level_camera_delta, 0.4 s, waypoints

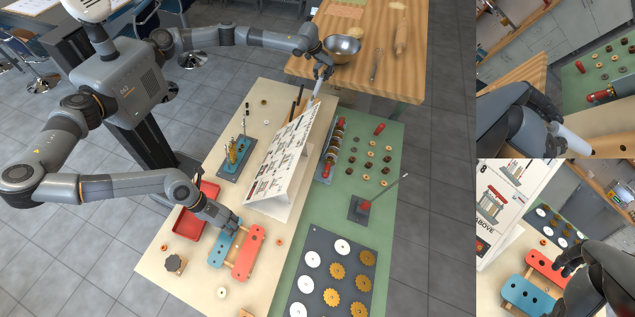R -90 725 212, -1 100 0, 89 0 -45, 70, tips 17 3 124, 28 90 125, 6 90 124, -16 90 121. L 361 675 871, 0 100 0, -100 0 8, 17, tips 16 -31 123, 25 -64 125, 6 -65 124, -14 -59 121. Base. Camera 857, -4 85 53, 100 5 0

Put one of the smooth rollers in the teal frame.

R499500500500500500499t500499499i500500500m500500500r500500500 L466435461500524500485t503484495i499512496m500505498r500501500
